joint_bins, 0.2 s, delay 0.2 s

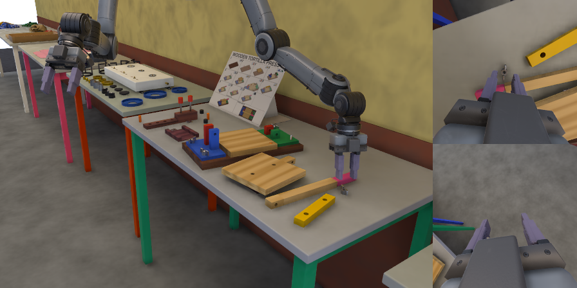R joints 12 3 -22 103 13 -74 4, 591 -119 1134, 64 7 -77, 10 -99 -1, 70. L joints 13 21 53 50 -18 -64 -15, 370 675 883, 17 8 -98, 40 -92 0, 33. Torso joints 666. Base. Camera 1473 623 1407, -88 -28 -38, -30 95 0

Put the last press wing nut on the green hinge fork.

128 128 128 128 128 128 128 190 130 130 126 115 134 140 128 89 128 128 128 128
